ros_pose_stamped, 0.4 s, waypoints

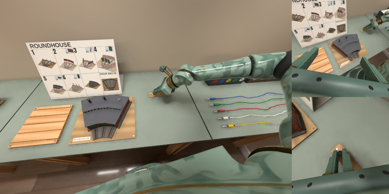R 501 -172 36, 38 48 -79, 78 -63 -1, 12. L 337 347 324, 54 -54 -64, -71 -70 -1, 110. Base. Camera 143 -19 475, 59 -16 -79, -25 -97 0
right_pose: {position: {x: 0.5006, y: -0.1716, z: 0.0361}, orientation: {x: -0.853, y: -0.408, z: -0.293, w: 0.144}}
right_gripper: {position: 0.0116}
left_pose: {position: {x: 0.3371, y: 0.3475, z: 0.3235}, orientation: {x: 0.835, y: -0.352, z: 0.393, w: 0.161}}
left_gripper: {position: 0.1100}
base: {forward: 0.0000, left: 0.0000, turn_left: 0.000}

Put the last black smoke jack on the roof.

right_pose: {position: {x: 0.4973, y: -0.1602, z: 0.0998}, orientation: {x: -0.851, y: -0.412, z: -0.292, w: 0.143}}
right_gripper: {position: 0.0000}
left_pose: {position: {x: 0.3369, y: 0.3476, z: 0.3236}, orientation: {x: 0.834, y: -0.352, z: 0.393, w: 0.161}}
